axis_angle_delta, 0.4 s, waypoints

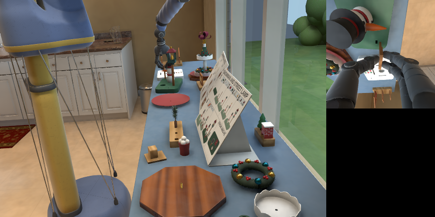R 739 152 136, 20 27 -94, -77 64 2, 4, tips 0 -14 176, 15 13 178, -15 12 178. Base. Camera -253 -1685 570, 43 83 -35, 87 -48 -8

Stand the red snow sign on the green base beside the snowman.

position: 1.0 -0.8 -0.1; rotation: 0.04 0.86 0.50 1.7; gripper: 0.0; thumb: 0.0 0.5 -0.2; index: 0.0 -0.5 -0.2; middle: 0.0 -0.4 -0.2
base: 0.0 0.0 0.0
